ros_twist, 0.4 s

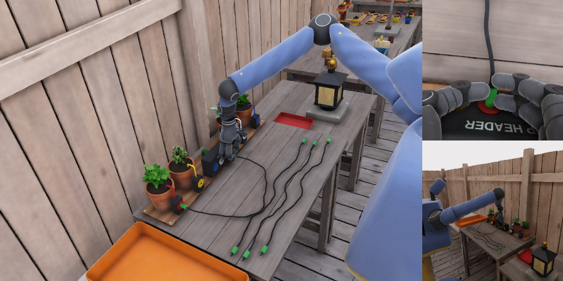R 807 -18 904, 0 0 -100, -24 97 0, 3, tips 0 -15 159, 15 8 161, -15 13 161. Base. Camera -112 859 1913, 63 -52 -58, -70 -71 -12

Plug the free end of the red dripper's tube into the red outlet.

twist: {linear: {x: 0.003, y: 0.000, z: 0.000}, angular: {x: 0.00, y: 0.00, z: 0.00}}
gripper: {position: 0.031}
thumb: {thumb_x: 0.000, thumb_y: -0.101, thumb_z: 0.052}
index: {index_x: 0.000, index_y: 0.110, index_z: 0.038}
middle: {middle_x: 0.000, middle_y: 0.091, middle_z: 0.035}
cmd_vel: {linear: {x: -0.001, y: 0.000}, angular: {z: -0.002}}
